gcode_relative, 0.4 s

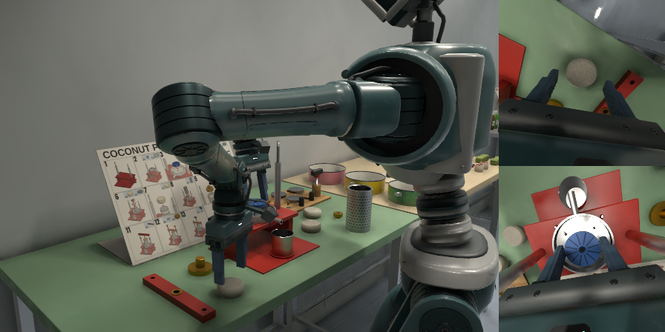R 411 -75 129, -23 9 -97, 34 94 0, 57. L 356 177 55, 0 0 -100, 9 100 0, 75. Base. Camera -38 929 485, 41 -88 -24, -91 -42 0

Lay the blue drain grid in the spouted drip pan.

T1 G91 G1 X0.4 Y0.4 Z-12.8 A0.0 B0.0 C0.0 S52.1
